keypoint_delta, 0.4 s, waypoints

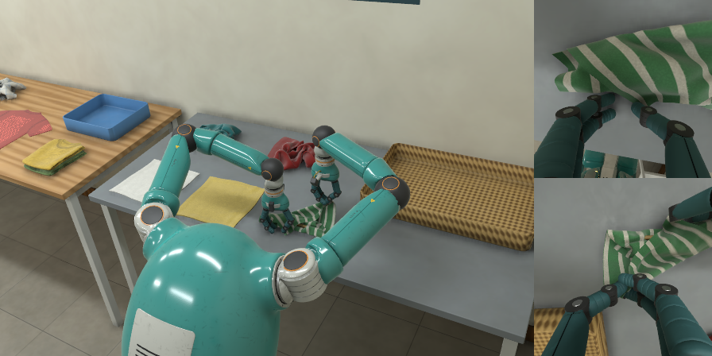R 90 1051 1390, -1 100 0, -87 -1 50, 0, tips 0 -3 142, 12 2 143, -12 7 145. L -74 1135 1368, -1 100 1, 94 1 -34, 21, tips 0 20 146, 12 -19 147, -12 -17 147. Base. Camera 1153, -5 56 82, 100 10 0

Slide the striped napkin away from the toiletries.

R500500500t500517490i500489494m500484493 L501502500478501507518501493t500479491i500518493m500516494 B500500500
